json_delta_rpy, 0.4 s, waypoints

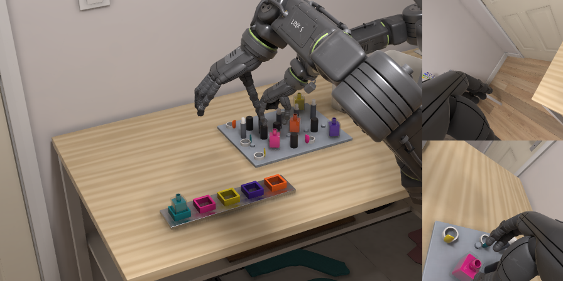R 507 -309 91, 0 0 -100, 97 25 0, 38, tips 12 14 105, 20 64 106, 5 64 105, -8 33 56, -18 33 50. L 433 216 412, 0 0 -100, -93 -38 0, 81, tips 13 10 103, 18 -89 104, 3 -90 105, -11 -90 102, -24 -88 86. Base. Camera 34 1256 993, 33 -80 -51, -93 -36 -4

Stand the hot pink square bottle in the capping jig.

{"right": {"position": {"x": 0.2, "y": 0.1, "z": -38.3}, "rotation": {"roll": 0.0, "pitch": 0.1, "yaw": 1.0}, "grip": 0.48, "thumb": {"thumb_x": 0.5, "thumb_y": 1.4, "thumb_z": 0.0}, "index": {"index_x": 0.0, "index_y": -2.1, "index_z": 0.0}, "middle": {"middle_x": 0.0, "middle_y": -0.7, "middle_z": -0.1}, "ring": {"ring_x": -0.1, "ring_y": 0.1, "ring_z": -0.6}, "little": {"little_x": 0.6, "little_y": 0.0, "little_z": -0.7}}, "left": {"position": {"x": 0.1, "y": -0.1, "z": 0.0}}}
